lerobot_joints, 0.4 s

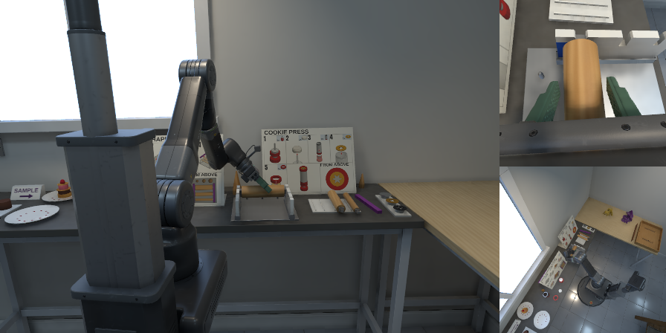R joints 4 51 92 -59 55 -61, 578 -223 78, -3 -71 -71, -98 -12 16, 59. Torso joints 480. Base. Camera -648 -303 496, 96 12 -26, 12 -99 -2
{"j1.pos": 3.5, "j2.pos": 51.0, "j3.pos": 91.7, "j4.pos": -59.4, "j5.pos": 55.1, "j6.pos": -60.7, "grip.pos": 54, "t1.pos": 480.1, "forward.pos": 0.0, "left.pos": 0.0, "turn_left.pos": 0.0}

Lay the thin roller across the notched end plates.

{"j1.pos": 9.6, "j2.pos": 47.6, "j3.pos": 91.7, "j4.pos": -68.3, "j5.pos": 48.5, "j6.pos": -68.5, "grip.pos": 54, "t1.pos": 480.1, "forward.pos": 0.0, "left.pos": -0.1, "turn_left.pos": 0.0}
